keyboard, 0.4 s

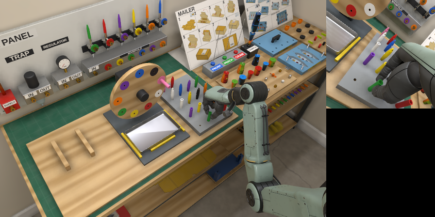R 217 852 744, -4 100 5, -60 -6 80, 1, tips 20 41 149, 21 70 150, 8 52 90, -13 48 80. Base. Camera 1732, 2 74 67, 100 -3 0

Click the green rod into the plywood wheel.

> a4 r13 s2 i2 q2 x1 thumb 1 7 -3 index 2 -6 -3 middle 0 -1 -4 ring 0 0 -4
